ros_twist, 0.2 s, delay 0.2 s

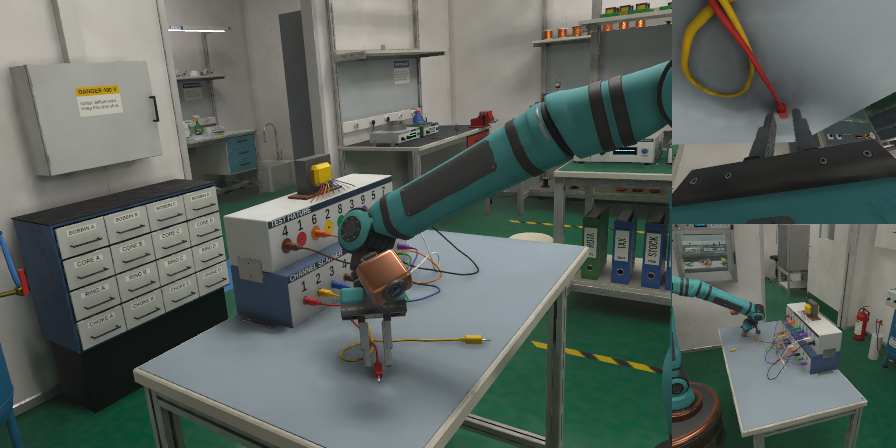R 491 204 26, -40 43 -81, -73 -68 0, 24. Camera -41 804 481, 68 -68 -26, -72 -69 -9

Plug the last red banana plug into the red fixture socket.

twist: {linear: {x: 0.000, y: 0.000, z: 0.000}, angular: {x: 0.00, y: 0.00, z: 0.00}}
gripper: {position: 0.024}
